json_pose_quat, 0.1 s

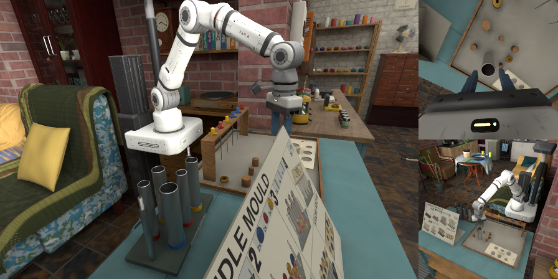R 623 -214 175, 1 0 -100, -63 78 0, 47. Base. Camera 667 -841 416, -38 84 -39, 92 40 -5
{"arm": {"position": [0.623, -0.214, 0.175], "rotation": [0.003, -0.332, 0.943, 0.000], "gripper": 0.047}, "base": [0.000, 0.000, 0.000]}

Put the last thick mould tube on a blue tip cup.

{"arm": {"position": [0.625, -0.214, 0.154], "rotation": [0.003, -0.332, 0.943, 0.001]}}
